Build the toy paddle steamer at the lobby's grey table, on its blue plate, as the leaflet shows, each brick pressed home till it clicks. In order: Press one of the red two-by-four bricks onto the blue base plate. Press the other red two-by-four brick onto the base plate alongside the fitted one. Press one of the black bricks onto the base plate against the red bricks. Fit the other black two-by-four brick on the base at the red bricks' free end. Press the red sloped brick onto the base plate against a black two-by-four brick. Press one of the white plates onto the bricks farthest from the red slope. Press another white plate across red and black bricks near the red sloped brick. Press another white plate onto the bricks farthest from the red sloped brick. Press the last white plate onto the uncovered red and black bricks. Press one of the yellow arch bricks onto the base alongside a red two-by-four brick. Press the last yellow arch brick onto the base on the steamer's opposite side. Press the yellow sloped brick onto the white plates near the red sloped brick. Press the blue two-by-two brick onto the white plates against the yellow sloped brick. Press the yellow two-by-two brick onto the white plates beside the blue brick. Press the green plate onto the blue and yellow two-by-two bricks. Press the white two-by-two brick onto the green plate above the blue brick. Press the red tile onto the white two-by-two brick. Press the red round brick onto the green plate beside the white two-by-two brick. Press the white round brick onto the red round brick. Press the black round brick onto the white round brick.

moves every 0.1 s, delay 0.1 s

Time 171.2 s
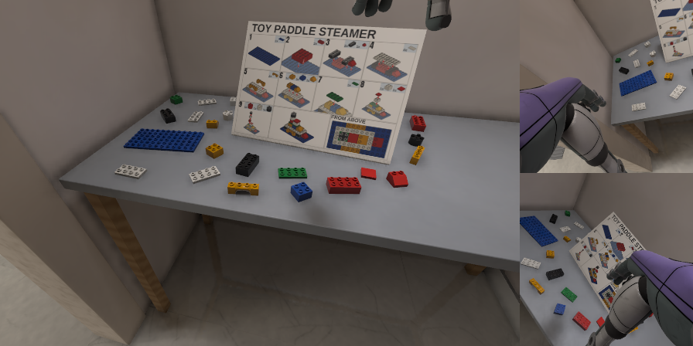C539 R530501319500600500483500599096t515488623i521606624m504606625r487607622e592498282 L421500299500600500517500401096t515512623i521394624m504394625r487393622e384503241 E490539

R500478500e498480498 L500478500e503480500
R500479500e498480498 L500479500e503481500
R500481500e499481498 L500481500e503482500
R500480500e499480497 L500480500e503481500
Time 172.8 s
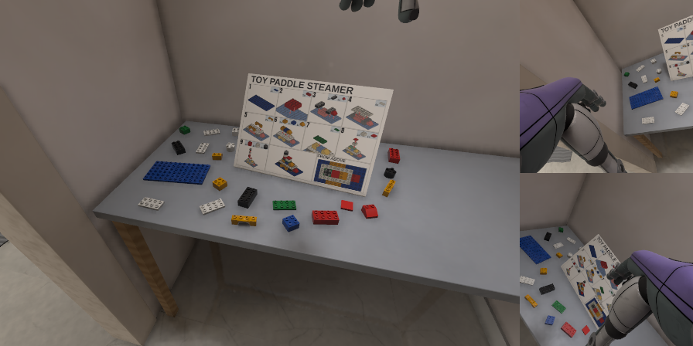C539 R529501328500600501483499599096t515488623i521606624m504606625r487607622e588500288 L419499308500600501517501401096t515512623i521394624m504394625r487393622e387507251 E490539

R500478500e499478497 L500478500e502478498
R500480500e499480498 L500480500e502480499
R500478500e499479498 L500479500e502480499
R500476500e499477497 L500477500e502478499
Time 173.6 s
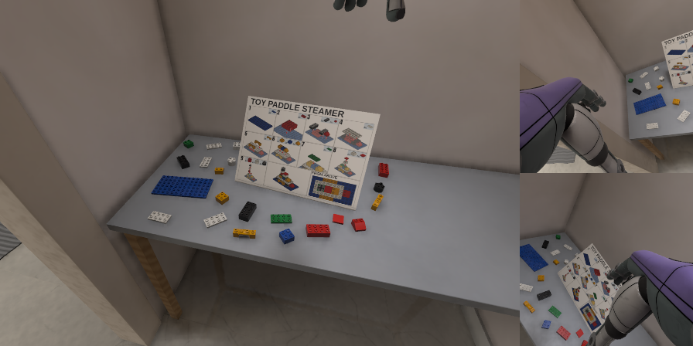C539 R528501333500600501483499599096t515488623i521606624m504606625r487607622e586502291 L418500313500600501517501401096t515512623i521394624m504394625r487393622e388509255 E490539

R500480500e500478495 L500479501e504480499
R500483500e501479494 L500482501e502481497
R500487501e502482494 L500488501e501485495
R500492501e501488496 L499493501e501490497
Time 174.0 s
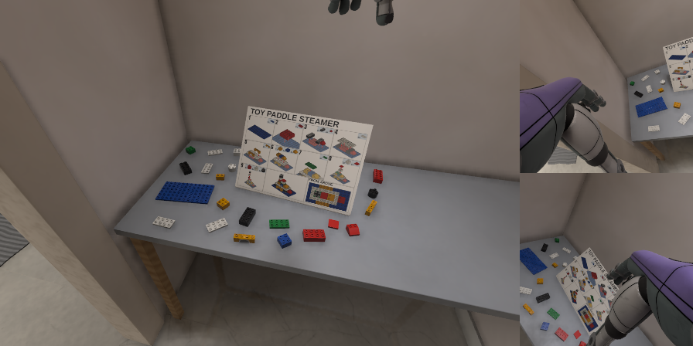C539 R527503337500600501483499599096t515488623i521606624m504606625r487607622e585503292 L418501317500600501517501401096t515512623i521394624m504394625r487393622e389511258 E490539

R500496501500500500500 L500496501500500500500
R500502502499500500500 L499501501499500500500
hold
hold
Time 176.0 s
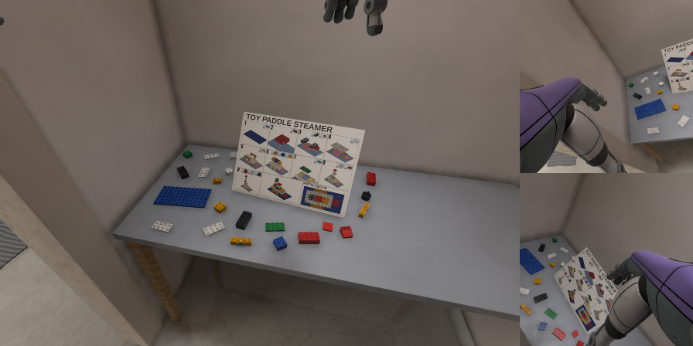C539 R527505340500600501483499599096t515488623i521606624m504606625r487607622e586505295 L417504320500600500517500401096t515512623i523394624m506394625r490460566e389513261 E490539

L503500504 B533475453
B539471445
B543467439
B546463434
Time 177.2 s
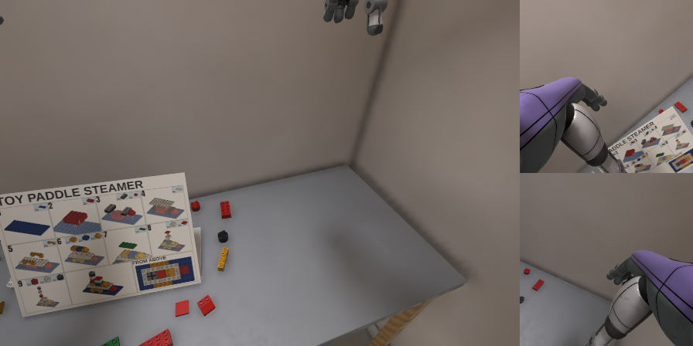C539 R527505340500600500483500599096t515488623i521606624m504606625r487607622e585505293 L417504320500600500517500401096t515512623i523394624m506394625r490460566e389512259 E490539

B530478457
B524483466
B517488476
B509493487
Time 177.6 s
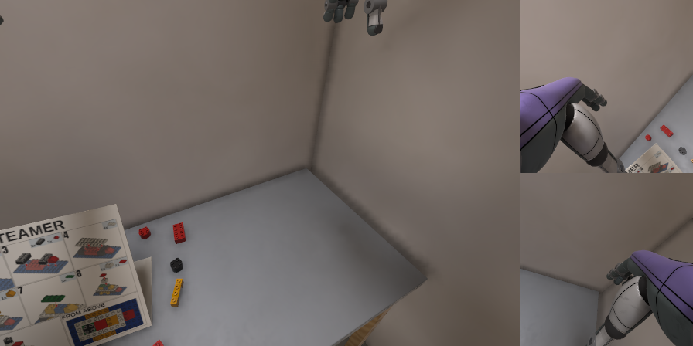C539 R527505340500600500483500599096t515488623i521606624m504606625r487607622e585505293 L417504320500600500517500401096t515512623i523394624m506394625r490460566e389512259 E490539

hold
hold
hold
hold
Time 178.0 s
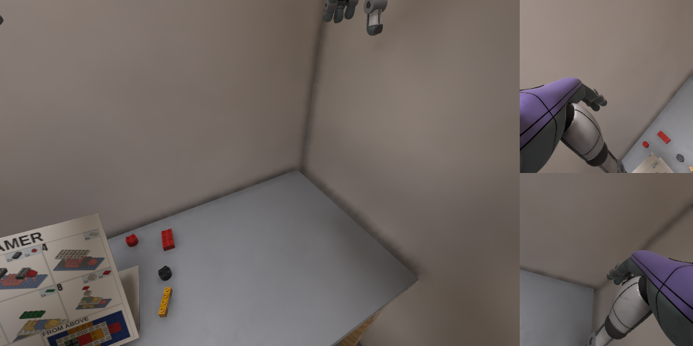C539 R527505340500600500483500599096t515488623i521606624m504606625r487607622e585505294 L417504320500600500517500401096t515512623i523394624m506394625r490460566e389512260 E490539

hold
hold
hold
hold
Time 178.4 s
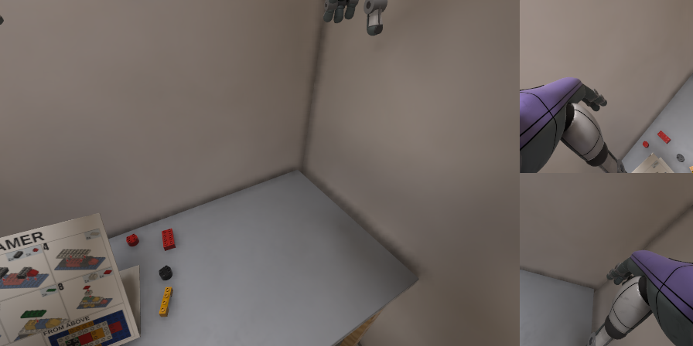C539 R527505340500600500483500599096t515488623i521606624m504606625r487607622e585505293 L417504320500600500517500401096t515512623i523394624m506394625r490460566e389512260 E490539

hold
hold
E505502
E526511
E558524
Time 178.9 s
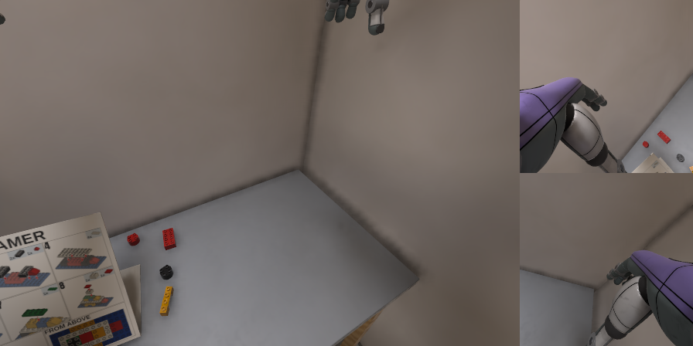C539 R528505340500600500484500599096t515488623i521606624m504606625r487607622e586504293 L418504321500600500516500401096t515512623i523394624m506394625r490460566e389512261 E491539

E591538
E612546
E615547
E599541
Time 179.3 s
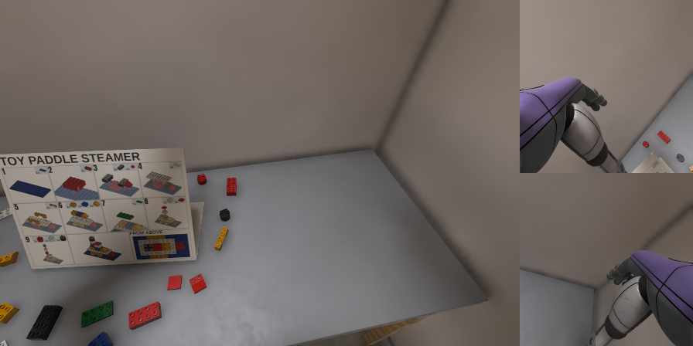C548 R568501323500600500522500597096t515488623i521606624m504606625r487607622e604501257 L459500346500600500478500403096t515512623i523394624m506394625r490460566e410509301 E513548

E568528
hold
hold
hold
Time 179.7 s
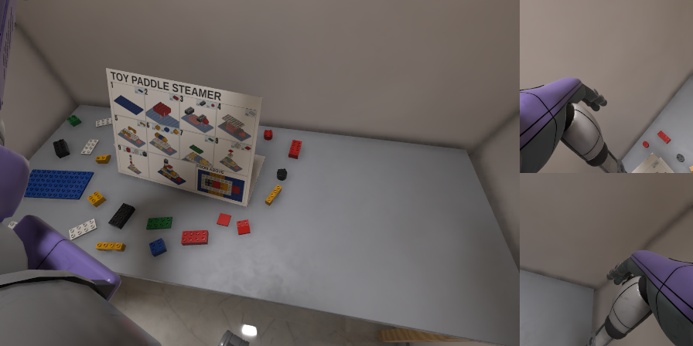C555 R592499300500600500549500587096t515488623i521606624m504606625r487607622e608499228 L494498354500600500451500413096t515512623i523394624m506394625r490460566e434506326 E530555

hold
hold
hold
L503510502t500499500i501503501m500501500e494503499
L506522504500499501500t500494501i501508501m500507500e488506498
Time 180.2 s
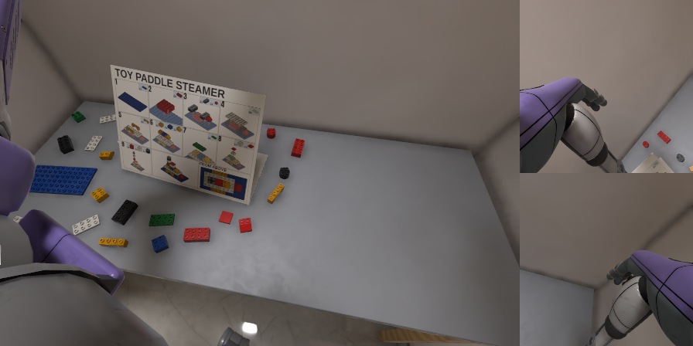C555 R593499300500600500550500587096t515488623i521606624m504606625r487607622e608498227 L495498354500600500450500413096t515512623i523394624m506394625r490460566e435506326 E530555

L509536507t500489501m500511500e484508497
L511545509501499501500t500492501i500505500m500505500e487516499
L513554510502498502500t500495500i500503500m500505500e491523501
L515560511501497502500t500494501i499504500m500504500r500500499e496526502
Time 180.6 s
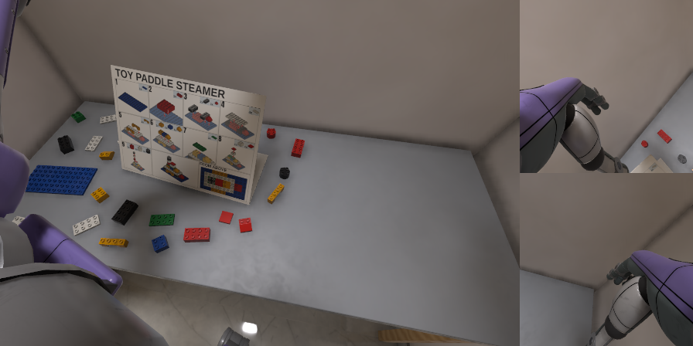C555 R593499300500600500550500587096t515488623i521606624m504606625r487607622e608498227 L499512357499600501451500413085t515503624i524403625m506403625r490460566e430511325 E530555

L517561512501497502500t500499500i500502500m500502500r500501500e499526502
L517561512502497502500m500501500r500501500e502524502
L516564511502497503500r500500501
L516560511501497503500r500499500
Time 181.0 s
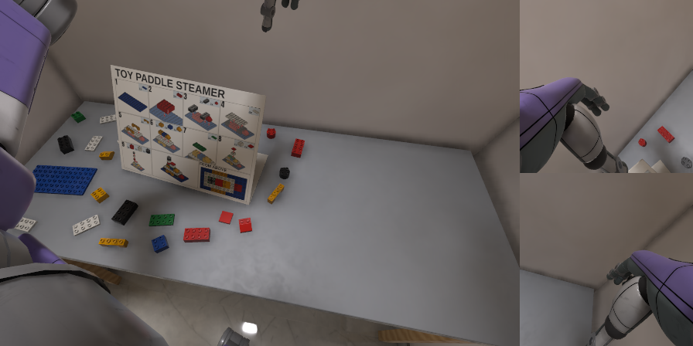C555 R593499300500600500550500587096t515488623i521606624m504606625r487607622e608499227 L506539362495600503455500411080t515500625i524406625m506405625r490460566e430522326 E530555

L516561511501497503500
L516563512502497503500
L516562512502497503500
L516560511502497503500
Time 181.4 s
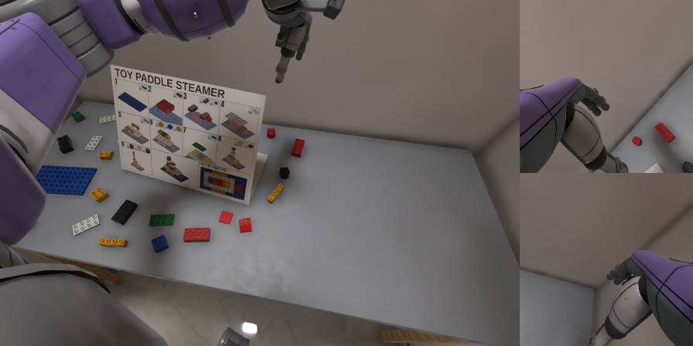C555 R593499300500600500550500587096t515488623i521606624m504606625r487607622e608498227 L513569368489599504460499408080t515501624i524406625m506405625r490459566e435533327 E530555

L517561511502496503500
L516561512502496502500
L516563512502497502500
L516561512502497503500e529523495
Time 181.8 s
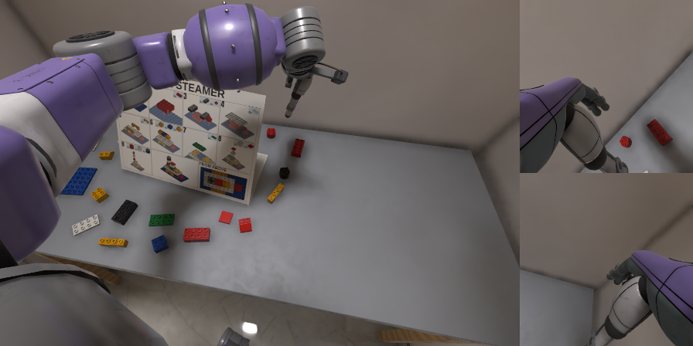C555 R593499300500600500550500587096t515488623i521606624m504606625r487607622e608498227 L520595373484599505465500406080t515501624i524406625m506405625r490459566e444545327 E530555

L517562512501497503500e534522493
L516559512501497502500e536523490
L514553510501498502500e535521488
L512544508502499501500e532517487
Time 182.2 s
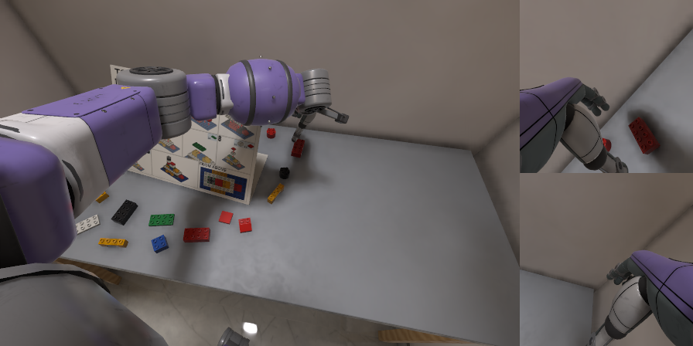C555 R593499300500600500550500587096t515488623i521606624m504606625r487607622e607498227 L527622377480598505469499405080t515501624i524406625m506405625r490459566e459555323 E530555

L509533507e527512489
L506521505501499500500e519508492
L503511503
hold
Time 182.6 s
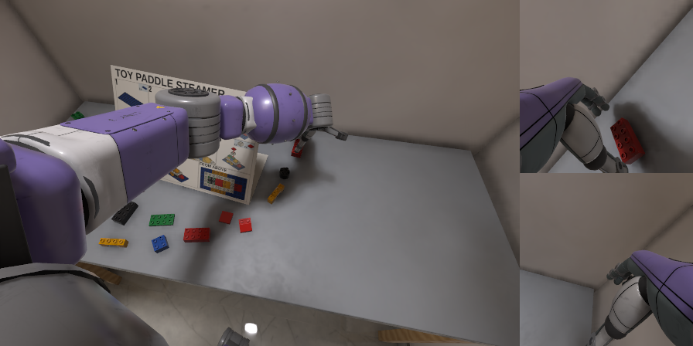C555 R593499300500600500550500587096t515488623i521606624m504606625r487607622e608499227 L530634380479597506470500405080t515501624i524406625m506405625r490459566e470561319 E530555

hold
hold
L498513500t500497500i500503500m500503500
L497524500t500495500i500505500m500505500
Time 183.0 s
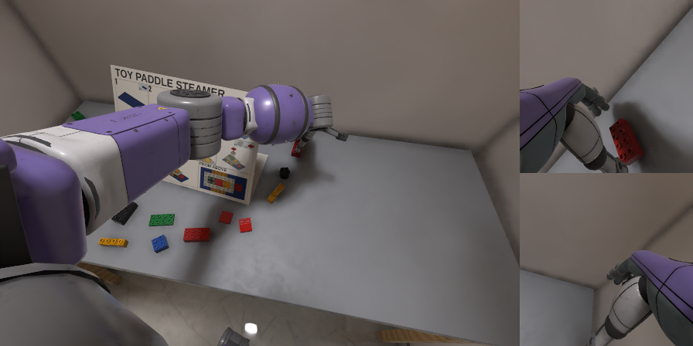C555 R593499300500600500550500587096t515488623i521606624m504606625r487607622e608498227 L530635380479597507470500405080t515501624i524406625m506405625r490459566e471561318 E530555

L497522500t500495500i500505500
L499512501t500495500i500505500m501505500
L500506499t500495500i500505500m501505500
Lt500495500i500505500m500505500
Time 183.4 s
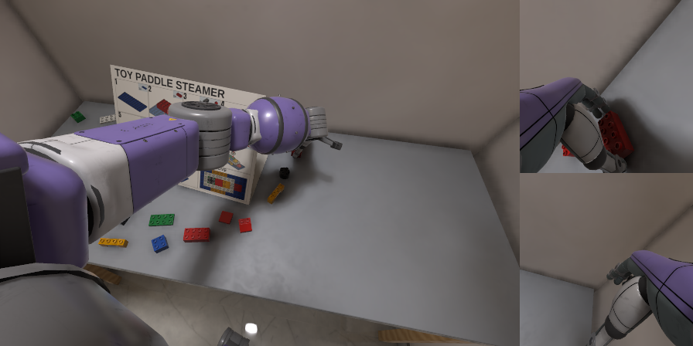C555 R593499300500600500550500587096t515488623i521606624m504606625r487607622e608498227 L529643380479597507470500405068t515495624i524412625m506412625r490459566e474564315 E530555

L500500500t500496500i500505500m500505500
Lt500496500i500505500m500505500
Lt500501500i499500500m500501500
Lt501487499i499506500m500505499r500500499
Lt502472496i499512499m499511497r500500497
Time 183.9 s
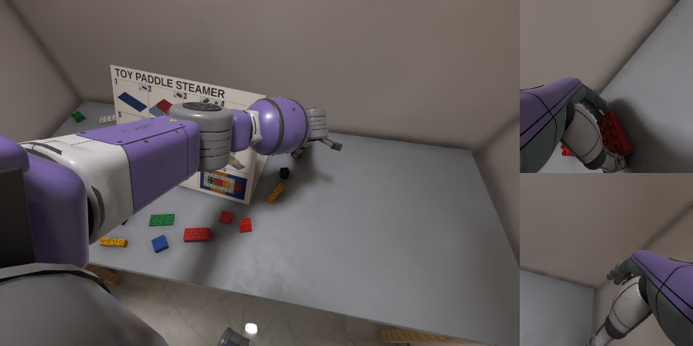C555 R593499300500600500550500587096t515488623i521606624m504606625r487607622e608498227 L529643380479597507470500405062t515493624i523416625m506416625r490459566e475565315 E530555

Lt503462492i499518498m499517496
Lt502464493r500500497
Lt502463492i499521497m500519496r500500497
hold
Li499520497r500500497
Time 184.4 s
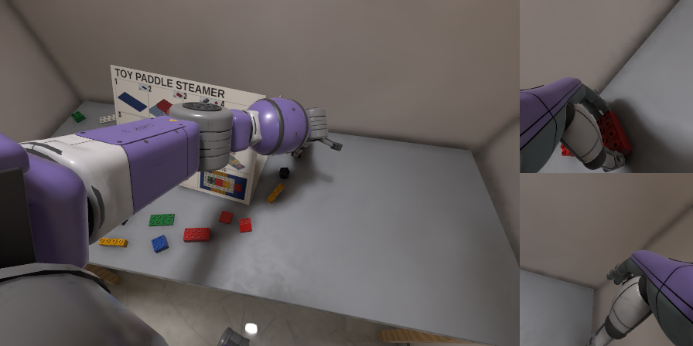C555 R593499300500600500550500587096t515488623i521606624m504606625r487607622e608498227 L529643380479597507470500405058t515490624i524417625m506417625r490459562e475565315 E530555

L500498500
L500489499t503462491r500499497
L499479497500501500500
L495471486499504498500
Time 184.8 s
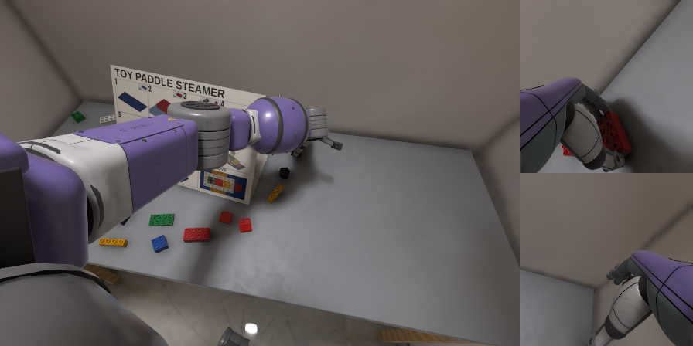C555 R593499300500600500550500587096t515488623i521606624m504606625r487607622e608498227 L529642380479597507470500405057t515490624i524418625m507417625r490459559e473564316 E530555

L491468472499507497500r500499498e451489514
L486470458498511496500e444489510
L483474446497513495500e442491504
L481480441496514494500e445493498
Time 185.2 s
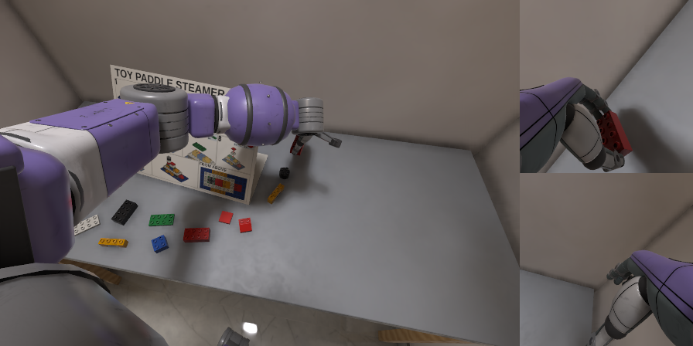C555 R593499300500600500550500587096t515488623i521606624m504606625r487607622e608498227 L527630372482598508462501407057t515490624i524418625m507417625r490458557e454560321 E530555

L481485440495515494500e451493495
L481486439495515494500e455492493
L482488439495514495500e461492491
L484488445495512496500
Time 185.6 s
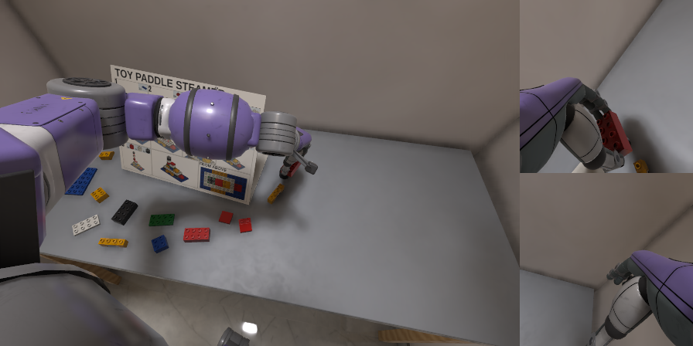C555 R593499300500600500550500587096t515488623i521606624m504606625r487607622e608498227 L518621343494600506441501419057t515490624i524418625m507417625r490458556e432557319 E530555

L486490453496510497500
L490494465497507498500
L493496477498504499500
L496498489
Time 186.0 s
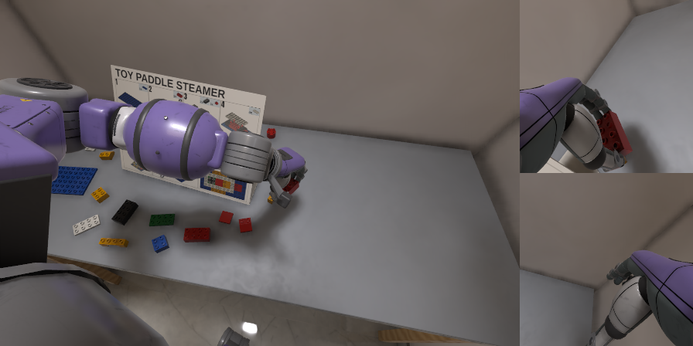C555 R593499300500600500550500587096t515488623i521606624m504606625r487607622e608499227 L513617323500600502430501428057t515490624i524418625m507417625r490458556e421555316 E530555

hold
L500500500499500500500
hold
L500500500
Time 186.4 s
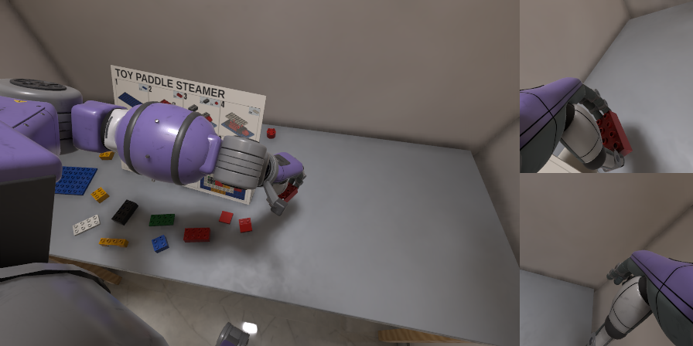C555 R593499300500600500550500587096t515488623i521606624m504606625r487607622e608499227 L511616320500600500429500429057t515490624i524418625m507417625r490458556e420555315 E530555

B499503503
B499508508
B498513514
B497519520
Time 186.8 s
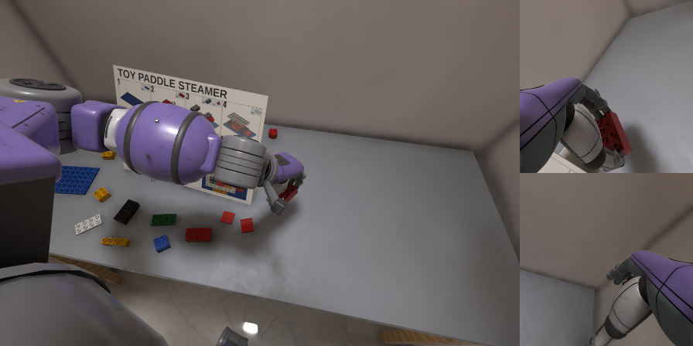C555 R593499300500600500550500587096t515488623i521606624m504606625r487607622e607499227 L511616320500600500429500429057t515490624i524418625m507417625r490458556e419555315 E530555

B495524526
B494529531
B494532534
B494533536
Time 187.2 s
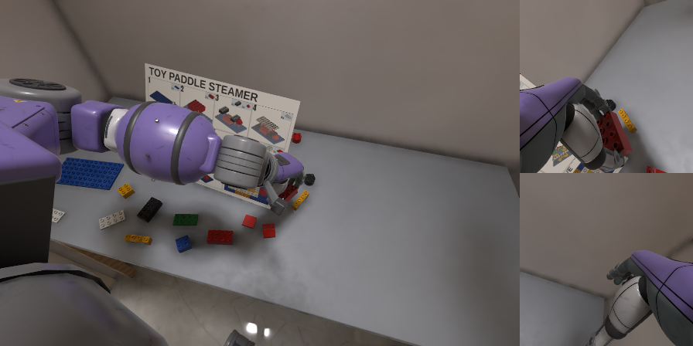C555 R593499300500600500550500587096t515488623i521606624m504606625r487607622e605499229 L511616320500600500429500429057t515490624i524418625m507417625r490458556e416555315 E530555

B494534537
B493535538
B493535537
B493534536
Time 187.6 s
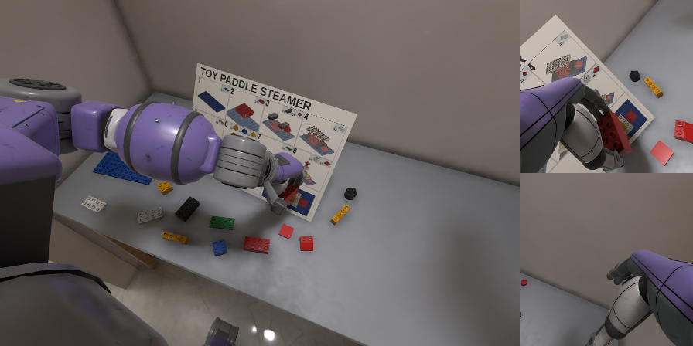C555 R593499300500600500550500587096t515488623i521606624m504606625r487607622e606498229 L511616320500600500429500429057t515490624i524418625m507417625r490458556e416555315 E530555

B494530533
B495526528
B496522524
B497518519
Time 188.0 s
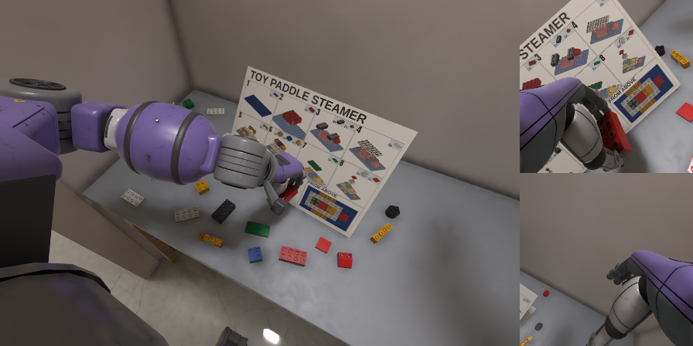C555 R593499300500600500550500587096t515488623i521606624m504606625r487607622e608498227 L512616320500600500429500429057t515490624i524418625m507417625r490458556e420555315 E530555

B498513514
B499506507
hold
L502500499
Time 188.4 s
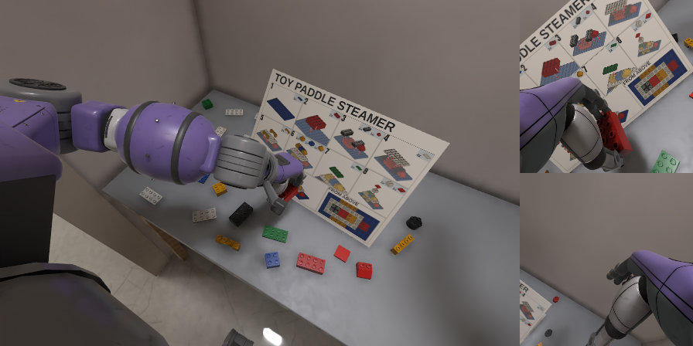C555 R593499300500600500550500587096t515488623i521606624m504606625r487607622e608498226 L512616320500600500429500429057t515490624i524418625m507417625r490458556e420555315 E530555

hold
hold
hold
hold
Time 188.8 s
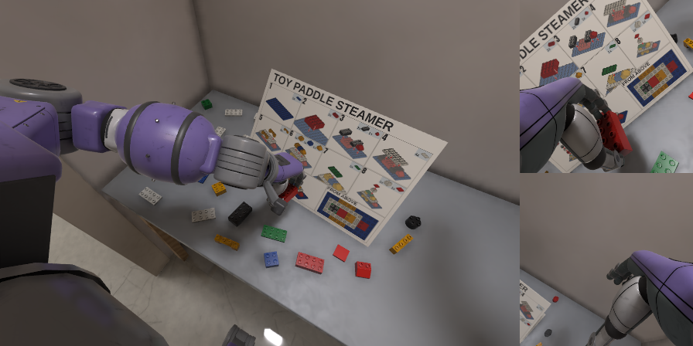C555 R593499300500600500550500587096t515488623i521606624m504606625r487607622e607499227 L511616320500600500429500429057t515490624i524418625m507417625r490458556e420555315 E530555

hold
L492502506500496500500
L482504512501491501500
L473506518501485502500
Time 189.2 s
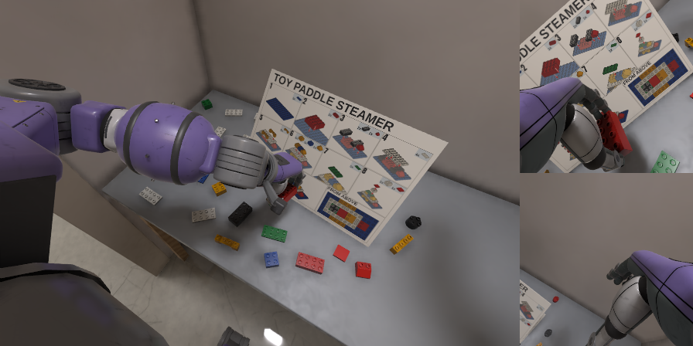C555 R593499300500600500550500587096t515488623i521606624m504606625r487607622e607499227 L510616321500600500431500428057t515490624i524418625m507417625r490458556e419555315 E530555

L466508523501480502500
L462509527502475502500t504462491r500499500
L461509527502472503500e490496495
L463508526501471504500e495497498
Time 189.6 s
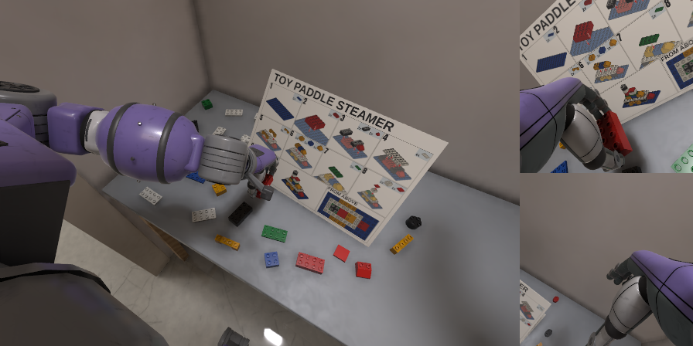C555 R593499300500600500550500587096t515488623i521606624m504606625r487607622e608499227 L496620331497600501454500411057t515490624i524418625m507417625r490457556e412553311 E530555

L464508526501471504500e498499499
L466508524501471504500
L467508524500471504500
L467508524500471504500
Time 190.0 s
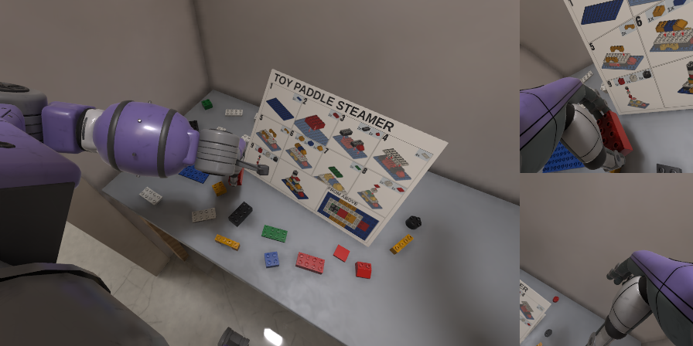C555 R593499300500600500550500587096t515488623i521606624m504606625r487607622e608499227 L482623340492600501491500400057t516490624i524418625m507417625r490457556e411553311 E530555

L467507524500472504500
L466507524499471503500
L466508524499471503500
L466508525498472503500e508502505
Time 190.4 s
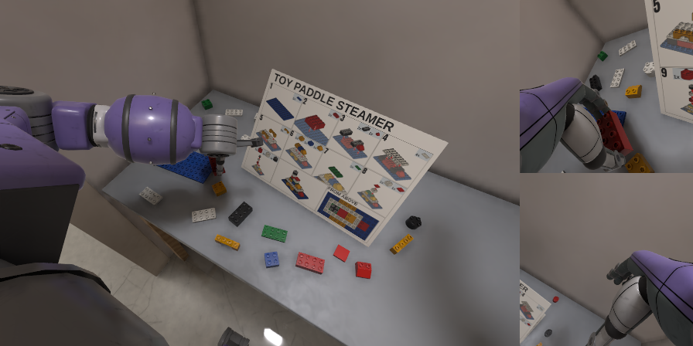C555 R593499300500600500550500587096t515488623i521606624m504606625r487607622e608499227 L465626352488599494539500408057t516490624i524418625m507417625r490457556e412554311 E530555

L465508526498472503500e510501506
L461509528498471503500e511503505
L459511529498472503500e514505506
L463514526498476502500
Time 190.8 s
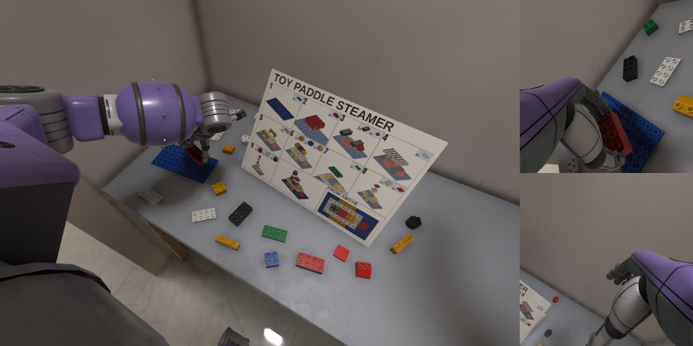C555 R593499300500600500550500587096t515488623i521606624m504606625r487607622e608498227 L452630362488598487571499429057t516490624i524418625m507417625r490457556e416555313 E530555

L469515523499481502500
L479516515499488501500
L490515506500494501500
L497509502
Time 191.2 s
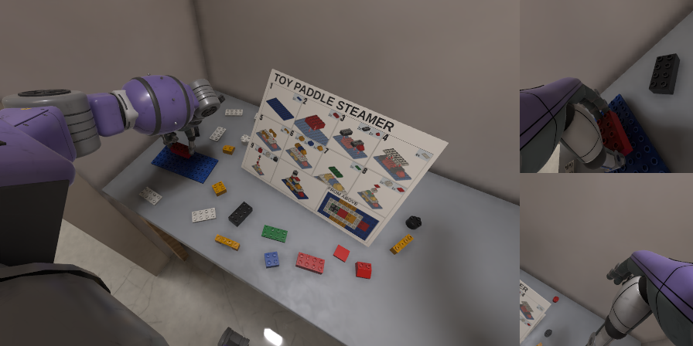C555 R593499300500600500550500587096t515488623i521606624m504606625r487607622e608499227 L436637372491597479591499458057t516490624i524418625m507417625r490457556e424559315 E530555

hold
hold
L500503500
L499506500
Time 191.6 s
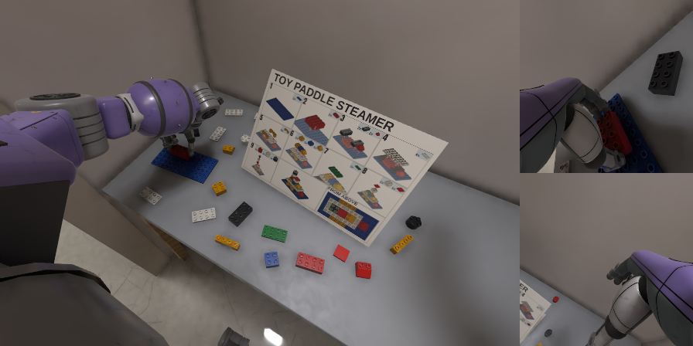C555 R593499300500600500550500587096t515488623i521606624m504606625r487607622e608499227 L436639373491597480592500460057t516490624i524418625m507417625r490457556e425560315 E530555

L500505500500500499500
L500502500
L500502500
L500502500
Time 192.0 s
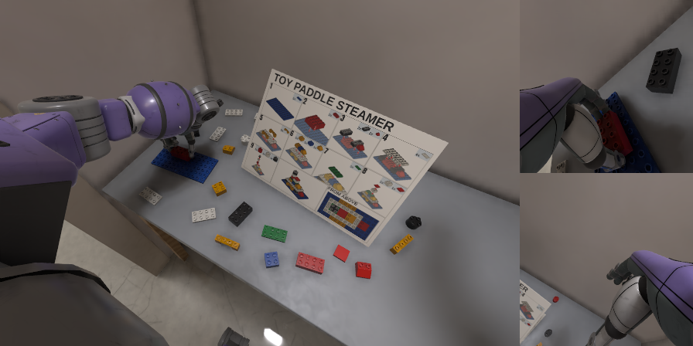C555 R593499300500600500550500587096t515488623i521606624m504606625r487607622e608499227 L436641373492598479592499460057t516490624i524418625m507417625r490457556e426561315 E530555

L500503500
L500505499
L499507499
L499510498
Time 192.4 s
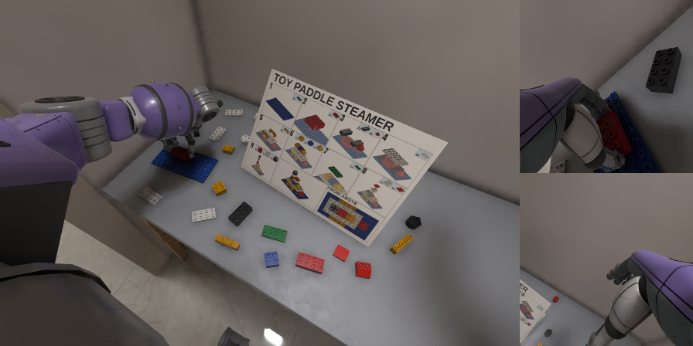C555 R593499300500600500550500587096t515488623i521606624m504606625r487607622e608499227 L435642373492598480592500460057t516490624i524418625m507418625r490457556e426561315 E530555

L499512497
L499514497
hold
L499512497
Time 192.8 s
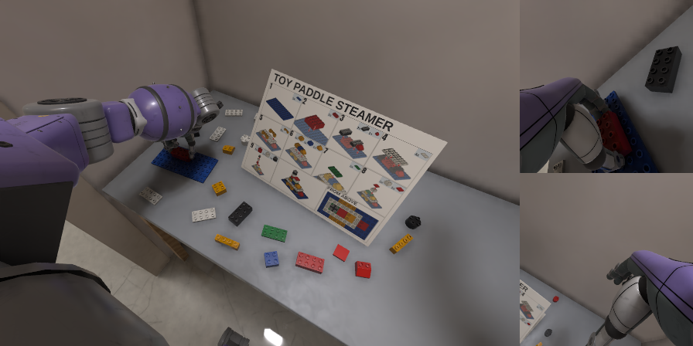C555 R593499300500600500550500587096t515488623i521606624m504606625r487607622e607499227 L435642373491598481592500460057t515490624i523418625m506418625r490457556e426562315 E530555

hold
hold
L499514496498501499500
L498517496
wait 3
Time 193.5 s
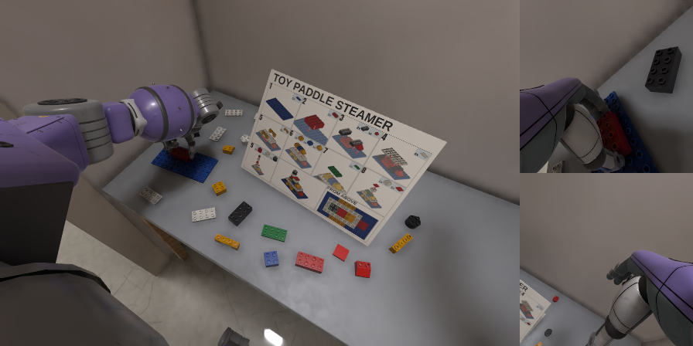C555 R593499300500600501550500587096t515488623i521606624m504606625r487607622e607499228 L435643374491598481592501460057t515491624i523419625m506419625r490457556e426562315 E530555

L498518495
L498520494497500499500
hold
hold
hold
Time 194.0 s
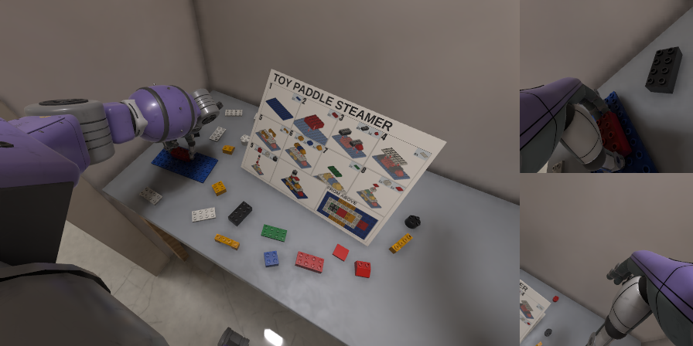C555 R593499300500600501550500587096t515488623i521606624m504606625r487607622e607499228 L435643374491598482592501460057t515491624i523419624m506419624r490457556e426562315 E530555

L500508497t501479498i500509500m500509499
L500499500t501500500i500500501m500501500
L500498501t499501500i499500500m499500500
L500497500t499501500i500499500m500499500
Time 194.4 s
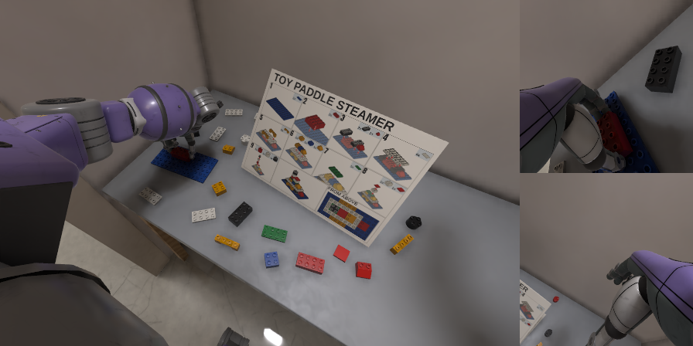C555 R593499300500600500550500587096t515488623i521606624m504606625r487607622e608499227 L435642373491597479592500460060t515493624i523418625m506418625r490457556e426561314 E530555

L501489499t499501500i500498500m500498500
L500482500t500502500i500497500m500497500
L500487500t500504500i500495500m500494500r500502504
Lt500501500m500496500r500501505
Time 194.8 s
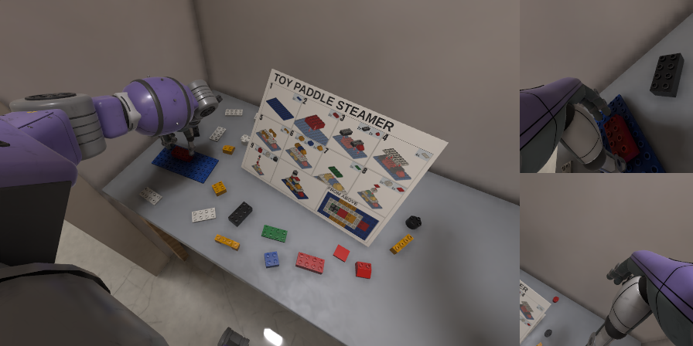C555 R593499300500600500550500587096t515488623i521606624m504606625r487607622e608498227 L435638373492597479592499460064t515495624i523416625m506416625r490457556e424560315 E530555

Lr500501505
L500501500t500498500r500501505
Lr500501504
Lr500501504
